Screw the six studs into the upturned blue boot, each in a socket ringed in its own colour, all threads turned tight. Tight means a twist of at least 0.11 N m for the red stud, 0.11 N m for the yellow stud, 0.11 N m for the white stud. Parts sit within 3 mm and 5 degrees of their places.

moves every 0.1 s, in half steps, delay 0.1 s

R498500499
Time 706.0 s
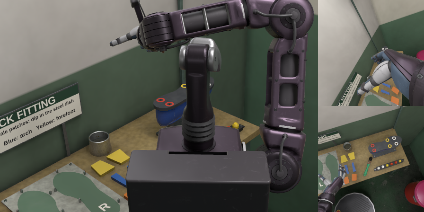C530 R474612527423544546558521578080t513490603i518589604m503590605r489590602l476588586e560587487

R498496499
R498482499e500482500
R497464501e500464500
R497450501e500452500
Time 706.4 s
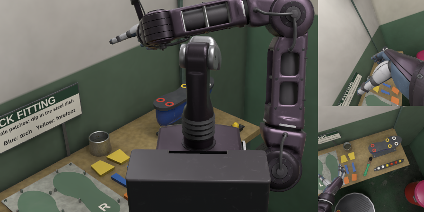C530 R474610527423544546558521579080t513490603i518589604m503590605r489590602l476588586e560586487

R498444499e501452498
R498448499e501454498
R500452500e500456500
R497460501e499456502
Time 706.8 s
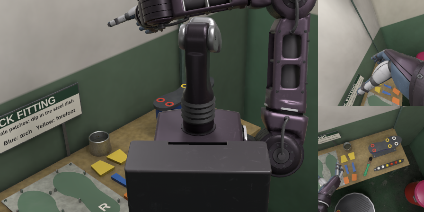C530 R474598527423544546558521578080t513490603i518589604m503590605r489590602l476588586e560574487

R497470501e499456502
R497486501e499472502
hold
hold
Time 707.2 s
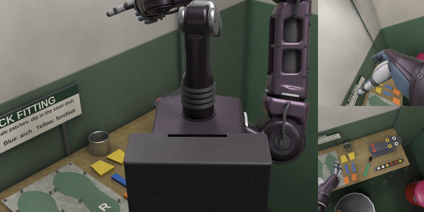C530 R474594527423544546558521578080t513490603i518589604m503590605r489590602l476588586e560568487

hold
hold
hold
R498500499 B502497503
R498500499 B508491511
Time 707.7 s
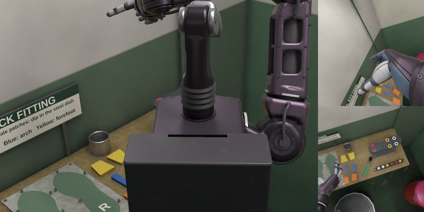C530 R474594527423544546558521579080t513490603i518589604m503590605r489590602l476588586e560569487

B516482521
B525473532
B532465540
B538459548
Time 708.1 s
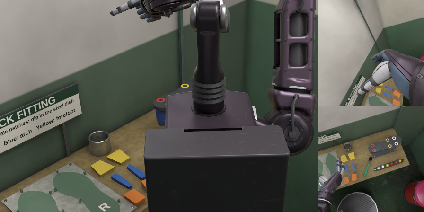C530 R476594530420544540553521582080t513490603i518589604m503590605r489590602l476588586e565569496

B542456553
B545453557
B546452558
B545453557
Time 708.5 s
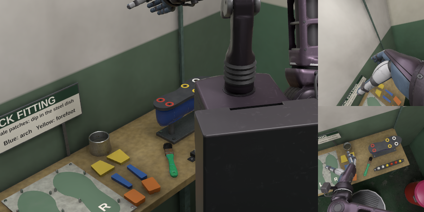C530 R483594542414544527539521590080t513490603i518589604m503590605r489590602l476588586e575569520

B542456553
B538460548
B532466541
B525473533
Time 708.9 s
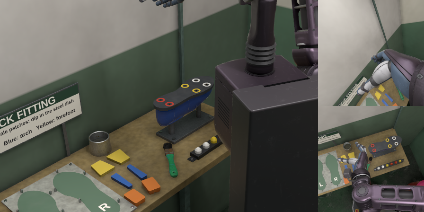C530 R488594554411544513525521595080t513490603i518589604m503590605r489590602l476588586e581569546

B517481523
B509490512
hold
hold
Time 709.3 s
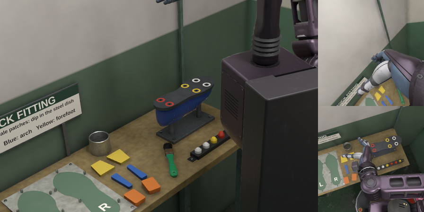C530 R488594558411544508519521596080t513490603i518589604m503590605r489590602l476588586e583569558

hold
hold
hold
hold
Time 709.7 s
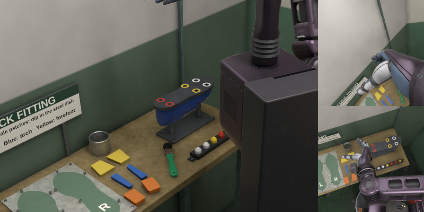C530 R488594557411544508519521596080t513490603i518589604m503590605r489590602l476588586e583569558

hold
hold
hold
Ri499500500m500493500r500498500
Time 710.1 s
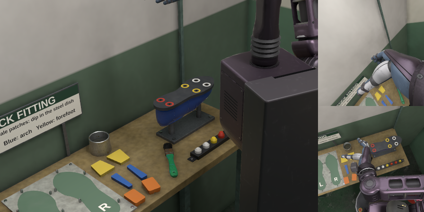C530 R488594557411544508519521596080t513490603i518589604m503590605r489590602l476588586e583569558

Ri497500500m500474495r500479500l501492504
Ri496500500m501456478r501454487l503466504
Ri496500500m502458461r502451465l506448486
Rm501476465r502469455l505457464
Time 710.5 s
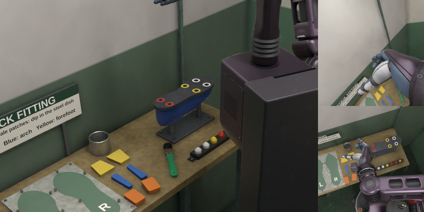C530 R488594557411544508519521596068t513490603i514589604m504552591r490553596l478564592e583569558

Rr501491470l503480464
Rm500498493r500499487
hold
Rm500500499
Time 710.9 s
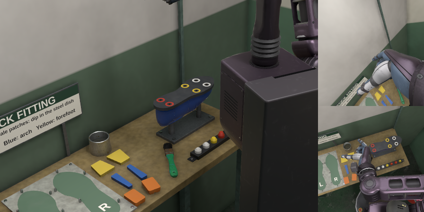C530 R488594557411544508519521596060t513489603i513589604m505537563r491534557l482532553e583569558

R498506499496500500500r500500499l501500498
R499518497487498498500
R497534496475496497500e502506514
R497548492460496496500e504510520
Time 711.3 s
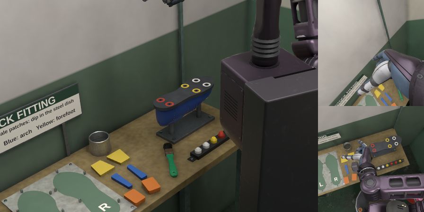C530 R488598557411546503518529594061t513489603i513589604m505537563r491534556l483532551e583569560

R498560486446496496500e504514529
R500570478433496496500e506520538
R503574470419500496500e506524546
R505572462406504496500l500501499e508532551
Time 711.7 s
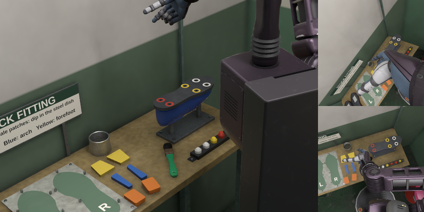C530 R488609553412545485518560578061t513489603i513589604m505537563r491534556l483532551e584572564

R504560455395510500500e510536556
R502546454386516501500e511542559
R500528460375526501500e512548562
R495512475369536498500e514556563
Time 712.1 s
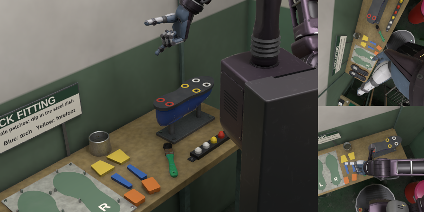C530 R489620543409522465522598503061t513489603i513589604m505537563r491534556l482533550e586581578

R486502497366548496500e514562563
R479500525366560492500e515566559
R475508555367570485500e517568555
R478526581369576480500e521572553
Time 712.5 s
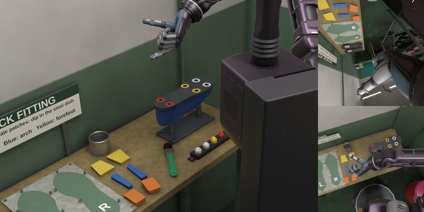C530 R486620546401505488512566426061t513489603i513589604m505537563r491534556l482533550e588589586

R485552602375582474500
R497580610384584465500
R511608608392586458500e523568534
R529630595400582450500e523568529
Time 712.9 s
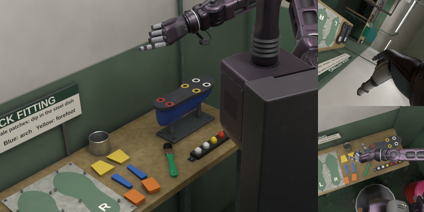C530 R485632568411534530465490407061t513489603i513589604m505537563r491534556l482533550e592603596

R549646573410576447500e522568524
R564648552419570442500e522558518
R573642527430562443500e519550512
R576628509439554443500e520542510
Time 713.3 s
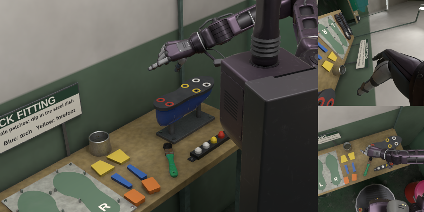C530 R496663582451582531417468454061t513489603i513589604m505537563r491534556l482533550e597617601

R575608493450546448500e514538507
R568586484458536455500e509532504
R558566482467526463500e508524502
R543546481478518473500e508516502
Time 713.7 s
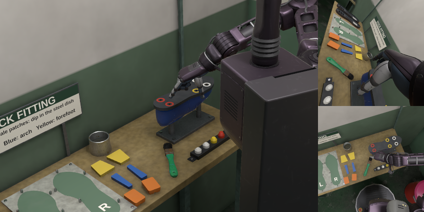C530 R513685580489599508401490490061t513489603i513589604m505537563r491534556l482533550e600626603

R527528486487510482500e502512501
R511512492e500504500
hold
hold
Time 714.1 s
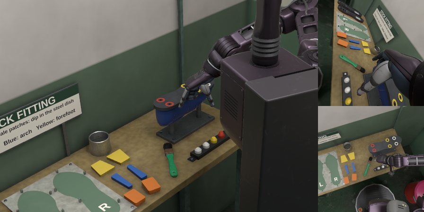C530 R518690578500600500400500497061t513489603i513589604m505537563r491534556l482533550e602628603

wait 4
R497498496
hold
hold
hold
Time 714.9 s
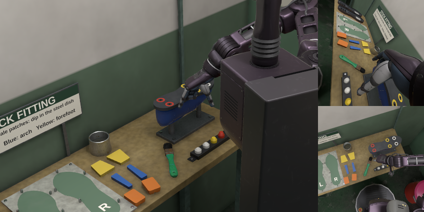C530 R518690578500600500400500496061t513489603i513589604m505537563r491534556l482533550e601628603

R499512497500506500500t500509501i500486501
R499526497500514500500t500512501i500484501
R500542496501524498500t500514501i500486501
R501554494501532498500t500512500i500487500
R501562494500536500500t500512500i500487500
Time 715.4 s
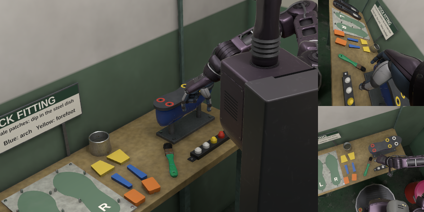C530 R518695578500600500400500508039t513503605i513572605m505537563r491534556l482533550e600636604

R501564494500538500500t500512500i500494500
R503564495500536500500t500506500i500498500
R502562492500536500500t500509499i501489498m500500499r500500499l500500499
R501554494500532500500t500502500i500497500m501500500r501500500e484558492
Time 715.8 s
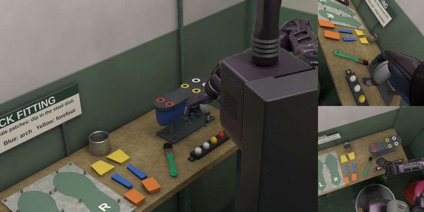C530 R519708577500600500406500533022t513515605i513563605m505537562r491534556l482533550e597651603

R501546494502526501500t500505499i500495499m501500500e486544493
R502534496503518499500t500500501i500504501m500500501e490534493
R501524498501512498500t500500501i500503500e494524495
R498512499500508500500t500499500r499500500
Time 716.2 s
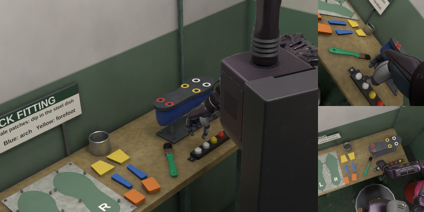C530 R519717576500600500412500548016t513519605i513559605m506537563r492534556l482533550e595659602

R499504497
hold
hold
hold
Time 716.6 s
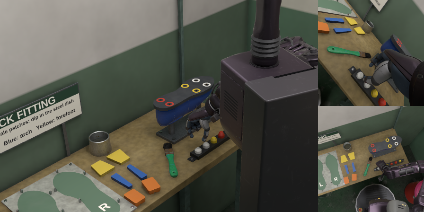C530 R519718576500600500414500550018t513518604i513561605m505537563r491534556l482533550e595660602

R498514499
R498530499
R500546500
R500550500
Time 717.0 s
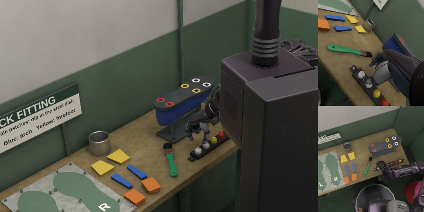C530 R519723576500600500414500550018t513518604i513561605m505537563r491534556l482533550e595663601

R498544499501500498500
R498532499t500506500i500496500
R498518499t500512500i500490500
Rt500511500i500490500
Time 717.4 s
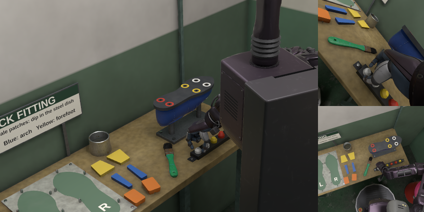C530 R519730577501600500414501550011t513523604i513557605m505537563r491534556l482533550e595668599

R499502497t500501500i500496500
Rt501504498i501497498m500500499r500500499
Rt501510496i502491496m500500497r500500497l500500498
Rt501514495i502489496l501500498
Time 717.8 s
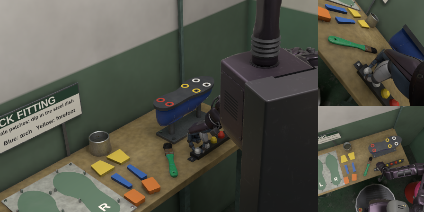C530 R519730577501600500414500550009t513524604i513555605m505537562r491534555l482533549e595668599

Rt501512496m500500497l501500498
R498492499500498500500t501513496i501488496m500500497r500500498l501501498
R498480499500496500500r500500498e500478509
R499462502500492500500i501488497m500500497r500500498l500500498
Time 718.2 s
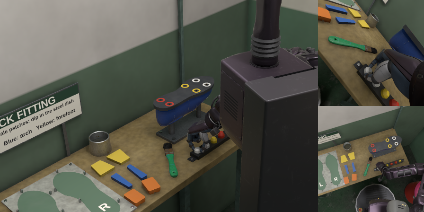C530 R519729577501600500413501549008t513525604i513555604m505537558r492534552l483533546e595666600

R498442504500488500500
R499424506500484500500m500500497r500500498l500500498
R499408511500482500500e513416518
R498396513500478500500e519402516
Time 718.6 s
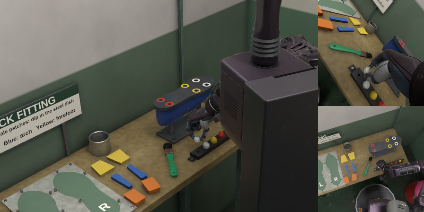C530 R519715578500600500408500540008t513525604i513555605m505537555r492534550l482533544e597654603

R498386517500476500500i502487496m500501498r500501498l500501499e522392509
R499390529500476500500
R500398545501476498500
R500418567500476500500
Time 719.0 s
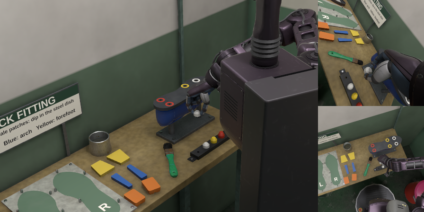C530 R519696583500600500404500527008t513525604i513555605m505538553r492534548l482534543e601638604

R500440589498476499500
R501466606498476499500
R501484614500476500500
R503496615502476501500
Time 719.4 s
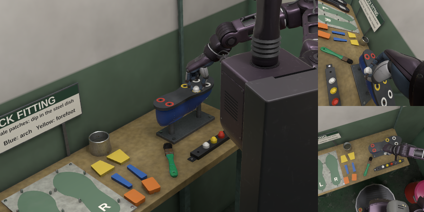C530 R520685604501600500400501508008t513525604i513555605m505538553r492534548l482534543e608627601

R504500614502476501500
R503500606500476500500
R502500599501478498500e464532509
R500502585503480499500e458524508
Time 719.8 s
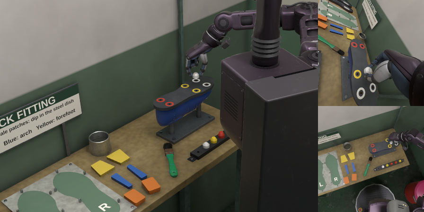C530 R521685624500600499400500494008t513525604i513555605m505538553r492534548l482534543e605633603

R499502569502484501500e456518507
R500506549502488501500
R501512530
R500510513503496499500
